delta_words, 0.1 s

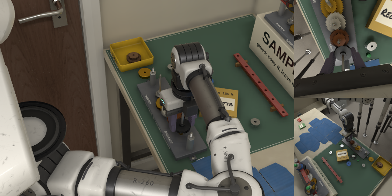R 99 853 699, 1 100 0, 93 -1 37, 42. Base. Camera 908, 1 74 68, 100 -1 0

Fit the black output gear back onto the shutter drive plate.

R down 1 near 1 tipaway 0 open 12 B500500500
